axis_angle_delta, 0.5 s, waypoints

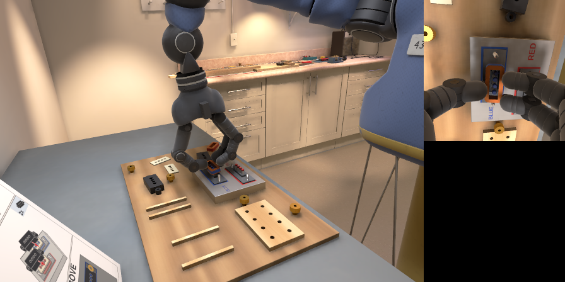R 581 -177 57, -14 2 -99, -99 -6 14, 15, tips 0 -20 159, 15 18 160, -15 18 160. Camera 749 333 319, -30 -89 -36, -94 34 -6

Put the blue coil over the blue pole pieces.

position: 0.0 0.1 -0.8; rotation: -0.14 -0.68 0.72 0.9; gripper: 0.0; thumb: 0.0 0.6 -0.3; index: 0.0 -0.4 -0.2; middle: 0.0 -0.4 -0.2
